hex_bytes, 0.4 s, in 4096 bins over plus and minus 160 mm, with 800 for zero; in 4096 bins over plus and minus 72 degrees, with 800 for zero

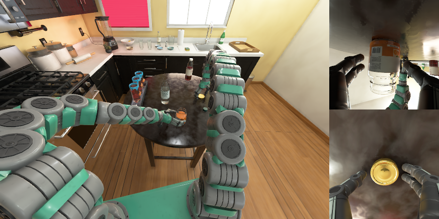R 314 573 759, 0 100 0, -90 0 -44, 75, tips 0 -47 145, 12 45 147, -12 45 146. L 91 538 481, 79 47 39, -45 0 90, 82, tips 0 50 146, 12 -49 147, -12 -50 147. Camera 590, 0 70 72, 100 0 0

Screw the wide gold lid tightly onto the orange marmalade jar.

8047F880D8008008006858008008008008008008008008007D77FF89980080080056B8008218018007DB8048007DE7FC
